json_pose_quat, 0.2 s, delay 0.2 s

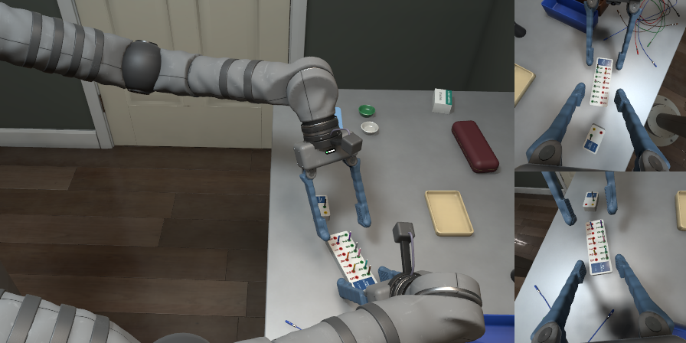R 669 -131 22, -6 67 -74, 100 9 0, 62. L 658 -34 67, 13 -55 -82, -99 -10 -8, 62. Camera 387 -575 779, 15 70 -70, 98 -22 -1
{"right": {"position": [0.669, -0.131, 0.022], "rotation": [0.264, -0.631, -0.688, -0.242], "gripper": 0.062}, "left": {"position": [0.658, -0.034, 0.067], "rotation": [0.166, 0.700, -0.650, 0.245], "gripper": 0.062}}

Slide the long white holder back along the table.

{"right": {"position": [0.670, -0.149, 0.052]}, "left": {"position": [0.659, -0.034, 0.052], "rotation": [0.167, 0.700, -0.650, 0.244]}}
